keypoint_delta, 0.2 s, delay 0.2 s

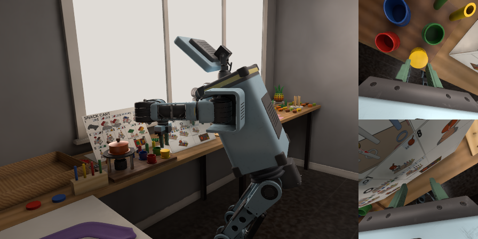R 111 438 1789, 0 100 0, 94 1 34, 58. L -106 485 1488, 2 100 0, 52 -1 86, 40. Base. Camera 584, -1 22 97, 100 4 0

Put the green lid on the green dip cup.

R547492553499500492508499493 L477483442492501504504501498 B500500500
